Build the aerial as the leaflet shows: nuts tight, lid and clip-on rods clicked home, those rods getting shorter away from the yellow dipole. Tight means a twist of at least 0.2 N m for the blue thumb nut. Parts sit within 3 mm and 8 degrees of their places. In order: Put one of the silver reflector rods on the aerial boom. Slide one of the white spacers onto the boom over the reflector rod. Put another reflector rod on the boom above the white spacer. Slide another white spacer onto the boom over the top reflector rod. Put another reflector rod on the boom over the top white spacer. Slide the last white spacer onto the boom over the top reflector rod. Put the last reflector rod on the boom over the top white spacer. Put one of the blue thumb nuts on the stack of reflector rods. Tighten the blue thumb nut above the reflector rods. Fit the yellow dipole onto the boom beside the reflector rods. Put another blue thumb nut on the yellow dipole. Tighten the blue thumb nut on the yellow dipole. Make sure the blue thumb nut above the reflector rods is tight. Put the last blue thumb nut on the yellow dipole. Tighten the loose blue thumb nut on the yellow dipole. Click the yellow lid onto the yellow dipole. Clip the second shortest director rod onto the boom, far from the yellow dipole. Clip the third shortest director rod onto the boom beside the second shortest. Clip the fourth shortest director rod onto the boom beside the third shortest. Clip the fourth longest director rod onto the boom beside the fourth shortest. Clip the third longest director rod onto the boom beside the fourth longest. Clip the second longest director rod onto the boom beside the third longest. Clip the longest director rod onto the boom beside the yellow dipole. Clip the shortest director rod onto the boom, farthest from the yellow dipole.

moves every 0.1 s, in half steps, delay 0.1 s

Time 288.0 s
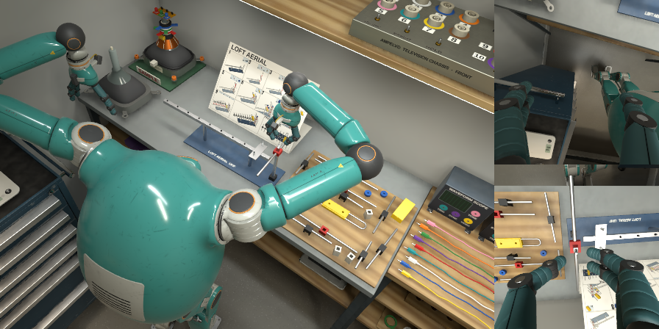C552 R543735465495600503417494556030t500476645i512523646m488523646e585683400 L393713475500600501590500457126t500575645i512426647m488426647e332672434

R528502460500496498500
R542508436500494498500
R551518423500492498500
R555532419498490500500
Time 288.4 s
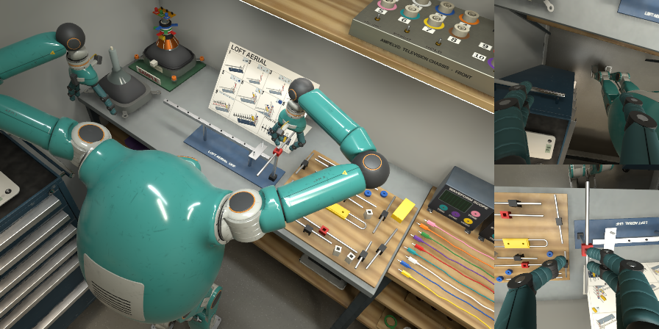C552 R548736457496600503416495554030t500476645i512523646m488523646e588683391 L393713475500600501590500457126t500575645i512426647m488426647e332672434

R555542421498490500500
R553548423498492498500
R553550421498492498500
R553550421498492498500
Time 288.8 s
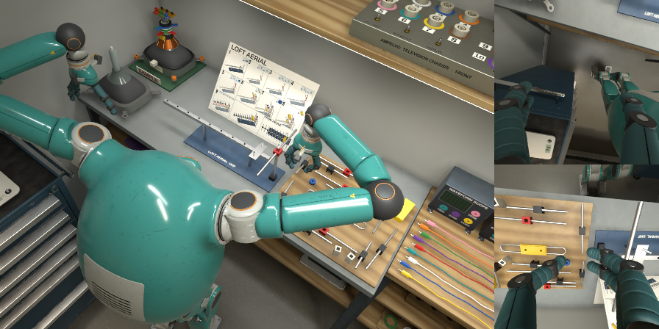C552 R560744440496600502412496548030t500476645i512523646m488523646e591684370 L393713475501600501590500457126t500575645i512426647m488426647e332672434

R553548423500492498500
R553550423500492498500
R553550423498492498500
R553550421498492498500
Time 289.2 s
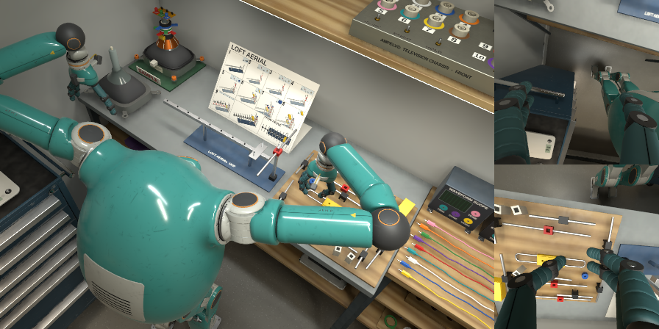C552 R571755423497600502409497542030t500476645i512523646m488523646e588682351 L393713475501600501590500457126t500575645i512426647m488426647e332672434

R553548423500492498500
R553548421500490498500
R551548423498490498500
R548546429498492498500e480492467
